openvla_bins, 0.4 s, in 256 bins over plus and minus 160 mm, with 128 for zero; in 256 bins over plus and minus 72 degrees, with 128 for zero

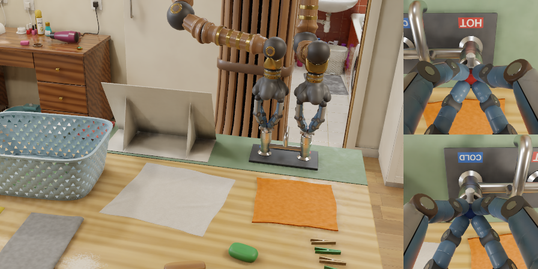R 247 -46 1814, -3 90 45, 53 39 -75, 13, tips 0 -17 179, 16 0 179, 0 15 178, -16 0 178. L 392 -30 1787, -3 90 44, 84 -22 49, 13, tips 0 17 178, 17 0 179, 0 -15 179, -16 0 179. Base. Camera 899, 2 -90 -44

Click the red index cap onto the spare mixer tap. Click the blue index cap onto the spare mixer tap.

128 128 129 127 129 128 30 128 123 128 134 128 129 128 134 128 122 128 128 128 128 128 128 129 128 31 128 134 129 134 128 128 128 122 128 121 128 129 128 128 128
